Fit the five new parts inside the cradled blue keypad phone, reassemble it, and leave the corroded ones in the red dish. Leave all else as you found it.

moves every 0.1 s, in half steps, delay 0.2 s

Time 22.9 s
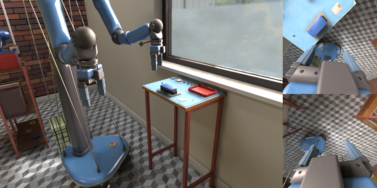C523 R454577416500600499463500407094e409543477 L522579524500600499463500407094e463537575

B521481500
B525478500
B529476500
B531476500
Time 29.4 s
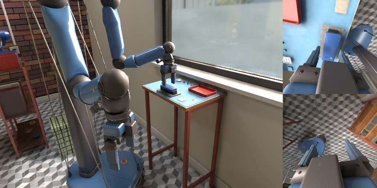C523 R484601362500600500463500407094e438566424 L540612540500600500415500447063e463573550

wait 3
L498512499
L496524499500500500493
L498522499
L500512500
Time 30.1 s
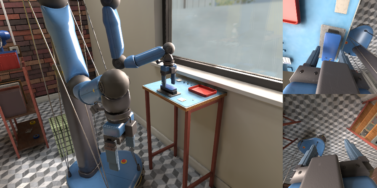C523 R484601362500600500463500407094e438566424 L539615540500600500415500447063e462573551

L500506500
hold
L498500499500500500493
hold
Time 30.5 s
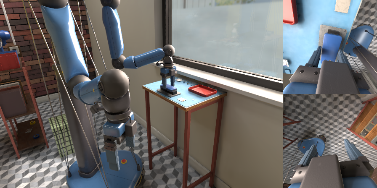C523 R484601362500600500463500407094e438566424 L539617539500600500415500447051e462573551

L500498500500500500493
hold
L500498500500500500493
hold
hold
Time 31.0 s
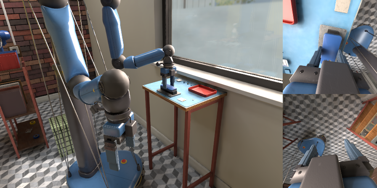C523 R484601362500600500463500407094e438566424 L539617539500600500415500447051e462573551

hold
hold
L500496500
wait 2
L500492500500500500490
L500488500
L500484500
L500478500
L500474500
L498484501
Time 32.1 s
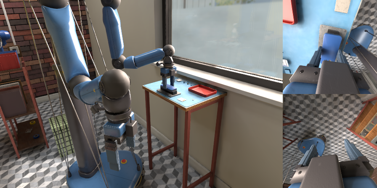C523 R484601362500600500463500407094e438566424 L540614539500600500415500447051e462573550

L498484499
L502482501
L508486507
L516492515
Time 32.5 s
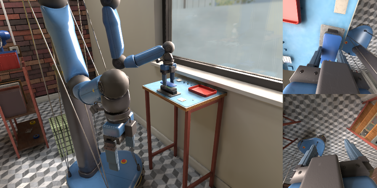C523 R484601362500600500463500407094e438566424 L540610539500600500415500447051e463573550

L532496526
L548498537
L557500546
L559502547
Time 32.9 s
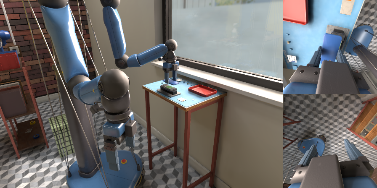C523 R483601362500600500463500407094e438566424 L547609545500600499415499447051e470572550

L546506536
L530512525
L515528513
L505544504
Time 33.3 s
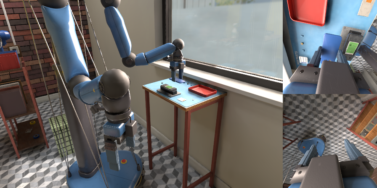C523 R484601362500600500463500407094e438566424 L557611553499600500415499447051e479570552

L500552500
L498550499
L498538499
L500524500
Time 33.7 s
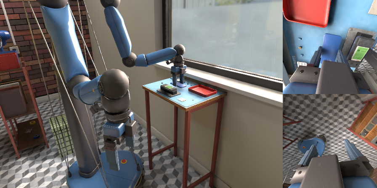C523 R484601362500600500463500407094e438566424 L558623554500600500415500447051e478571552

L500514500
L498508499
hold
hold
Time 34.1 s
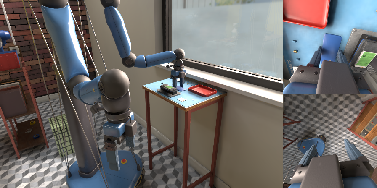C523 R484601362500600500463500407094e438566424 L557626554500600500415500447051e478571552

hold
L502500501500500500510
L502500501500500500508
L500500500
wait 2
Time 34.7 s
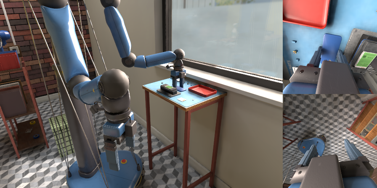C523 R484601362500600500463500407094e438566424 L557626554500600500415500447059e478571552

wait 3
L500486500
L500470500500500500484
L496450499
L492434493
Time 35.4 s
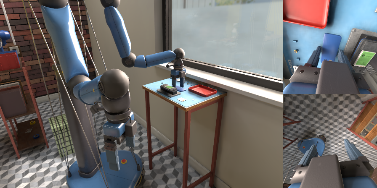C523 R484601362500600500463500407094e438566424 L557621554500600500415500447059e478571552

L473440478
L454460459
L439486447
L435504444
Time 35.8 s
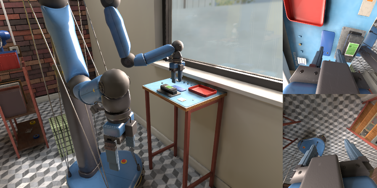C523 R484601362500600500463500407094e438566424 L552611549500600500415500447043e474571551

L448514456
L469516472
L485510487
L497504497
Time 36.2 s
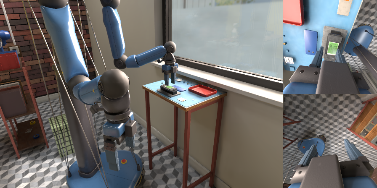C523 R483601362500600500463500407094e438566424 L540613539500600500415500447043e464573550

hold
hold
hold
hold
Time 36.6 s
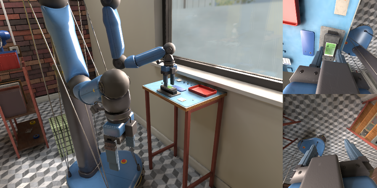C523 R484601362500600500463500407094e438566424 L540613539500600500415500447043e463573550

hold
L500512500
L501522498500500500493
L498518499
L498510499
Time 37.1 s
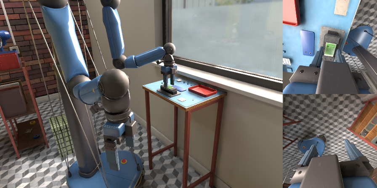C523 R484601362500600500463500407094e438566424 L540615538500600500415500447043e463573550

L500506500
L500504500
L500504500500500500493
hold
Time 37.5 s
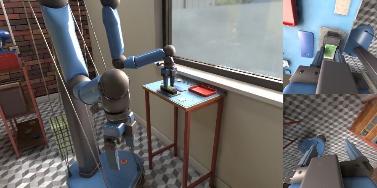C523 R483601362500600500463500407094e438566424 L540617538500600500415500447036e463573550

L500504500500500500493
hold
L500504500500500500493
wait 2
L500500500500500500490
L500496500
L500492500
L500486500
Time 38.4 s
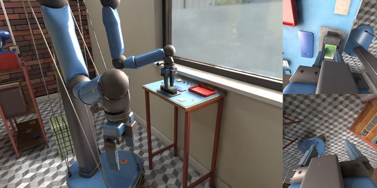C523 R484601362500600500463500407094e438566424 L540617538500600500415500447033e462573550

L500480500
L500476500
L498476501
L496474505
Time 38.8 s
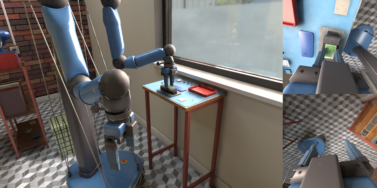C523 R484601362500600500463500407094e438566424 L540614538500600500415500447033e463573550

L494474519
L489478538
L479488565
L473498584
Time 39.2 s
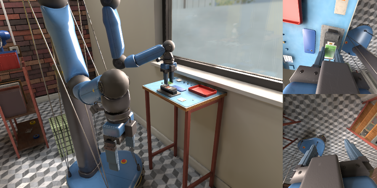C523 R484601362500600500463500407094e438566424 L539609541500600500415500447033e462573551

L472510590
L473522584
L482540561
L489554536
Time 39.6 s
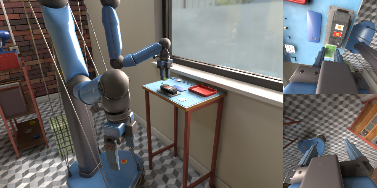C523 R483601362500600500463500407094e438566424 L533610562500600499415500447033e457573551

L493558517
L499552504
L500538500
L500524500
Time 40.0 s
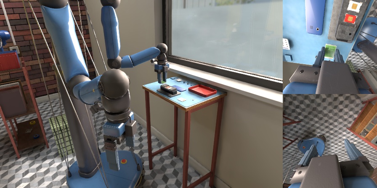C523 R484601362500600500463500407094e438566424 L532622566500600500415500447033e454573550

L500514500
L498508499
L498504499
hold
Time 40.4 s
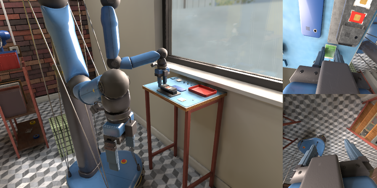C523 R484601362500600500463500407094e438566424 L532626566500600500415500447033e453573550

hold
L500502500500500500510
L500502500500500500508
hold
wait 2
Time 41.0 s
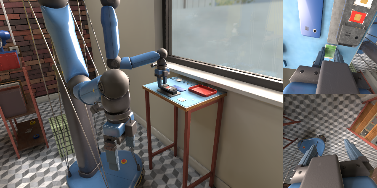C523 R483601362500600500463500407094e438566424 L532626567500600500415500447038e454573550

hold
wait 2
L498490499
L498474499500500500520
L501452498
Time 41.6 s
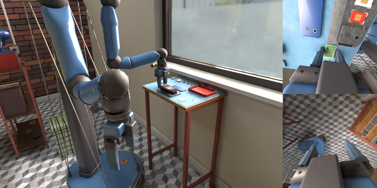C523 R484601362500600500463500407094e438566424 L531625566500600500415500447041e453573550

L502438492
L507448475
L515466456
L520484437
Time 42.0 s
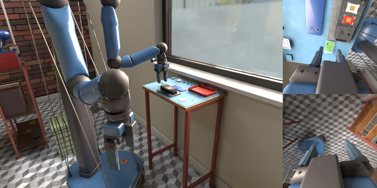C523 R483601362500600500463500407094e438566424 L533613562500600500415500447060e455573550

L525496422
L524502419
L521502427
L513504448
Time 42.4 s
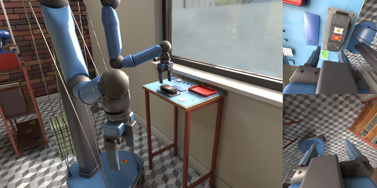C523 R484601362500600500463500407094e438566424 L537612548500600501415500447060e460573551

L509506469
L504504487
hold
hold
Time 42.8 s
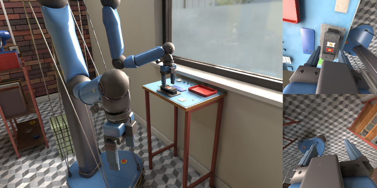C523 R484601362500600500463500407094e438566424 L539613540500600500415500447060e462573550

hold
hold
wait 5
L500502500
hold
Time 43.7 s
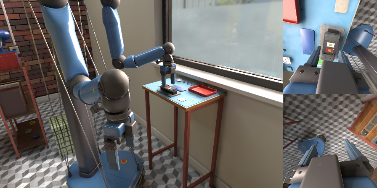C523 R484601362500600500463500407094e438566424 L539613540500600500415500447060e462573550

hold
hold
L499514502
L499526502500500500493
L500522500
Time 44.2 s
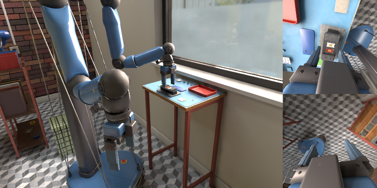C523 R484601362500600500463500407094e438566424 L539614540500600500415500447060e462573551

L500512500
hold
L500500500
L500500500500500500493
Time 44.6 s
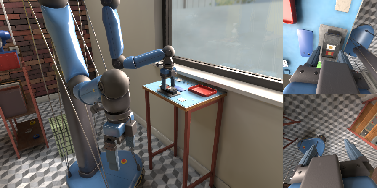C523 R484601362500600500463500407094e438566424 L539618540500600500415500447054e461573551

hold
hold
hold
L502496501500500500490
L500492500500500500490
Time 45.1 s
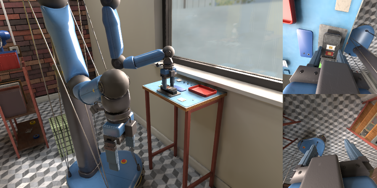C523 R484601362500600500463500407094e438566424 L539618540500600500415500447051e461573551

L500486500500500500490
L500482500
L500478500
L498486499
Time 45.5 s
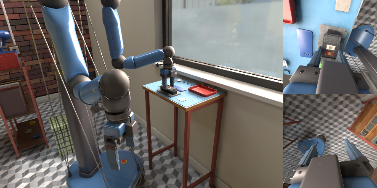C523 R484601362500600500463500407094e438566424 L539617540500600500415500447051e462573551

L500482500
L501476502
L502480513
L503488526
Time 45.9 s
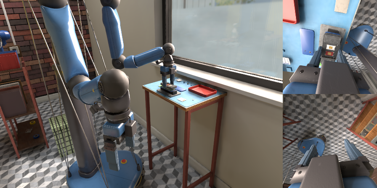C523 R484601362500600500463500407094e438566424 L540612540500600500415500447051e463573550

L506494550
L512498574
L514500587
L516500594
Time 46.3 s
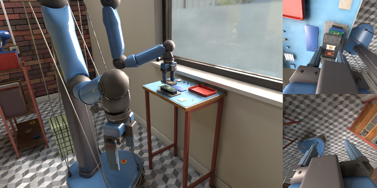C523 R483601362500600500463500407094e438566424 L541610548500600500415500447051e464573551

L516500596
L516500594
L514504594
L514510587
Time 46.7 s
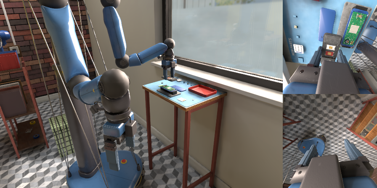C523 R484601362500600500463500407094e438566424 L544610569500600499415499447051e470572554

L511526570
L509542548
L505550524
L500550506
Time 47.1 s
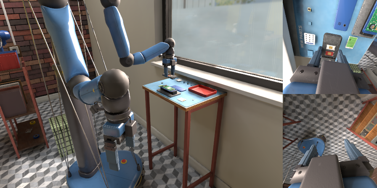C523 R484601362500600500463500407094e438566424 L547616588500600500415499447051e475571558

L498538499
L500524500
L500514500
L500508500
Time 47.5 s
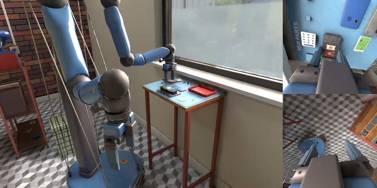C523 R484601362500600500463500407094e438566424 L547625588500600500415500447051e474571558

hold
hold
L498502499500500500510
L498502499500500500508
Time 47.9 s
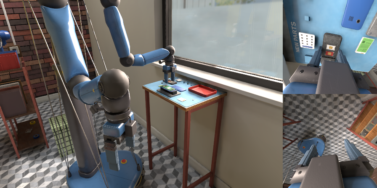C523 R484601362500600500463500407094e438566424 L548626588500600500415500447051e474571558

hold
hold
hold
hold
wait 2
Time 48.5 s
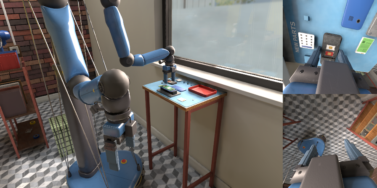C523 R484601362500600500463500407094e438566424 L547626588500600500415500447059e474571557

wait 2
L500486500
L501472498500500500492
L500452494
L496440484
L488452461
